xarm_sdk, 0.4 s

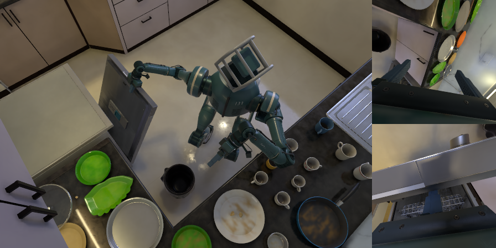R 152 -664 730, 45 -23 -86, 48 88 1, 0. L 495 59 1071, 68 -37 -64, 61 -21 77, 110. Base. Camera 851 72 2158, -39 -18 -90, -41 91 0
right.set_servo_cartesian([151.6, -663.7, 730.3, 179.2, 30.5, 151.2])
right.set_gripper_position(0)
left.set_servo_cartesian([495.5, 59.2, 1071.5, 129.8, 4.8, 65.2])
left.set_gripper_position(850)
base.move(0.0, 0.0, 0.0)

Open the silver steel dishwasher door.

right.set_servo_cartesian([79.8, -626.2, 680.8, 179.0, 23.1, 151.3])
right.set_gripper_position(1)
left.set_servo_cartesian([495.5, 59.1, 1071.6, 129.7, 4.8, 65.2])
base.move(-0.1, 0.0, 0.0)
